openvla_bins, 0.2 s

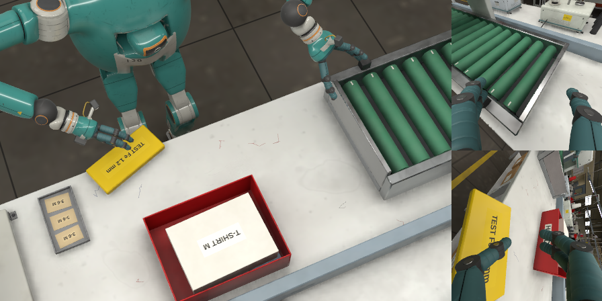R -285 -19 1877, 86 36 36, 41 -7 -91, 45, tips 0 -34 145, 12 28 146, -12 29 146. L 334 -209 1848, 66 65 38, -57 76 -30, 126, tips 0 75 145, 12 -74 147, -12 -73 147. Camera 1767, -2 -45 -89

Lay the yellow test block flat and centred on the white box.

112 121 147 127 131 119 85 128 126 128 128 131 128 128 131 128 128 128 128 128 128 128 255 128 128 128 128 128 128 128 128 128
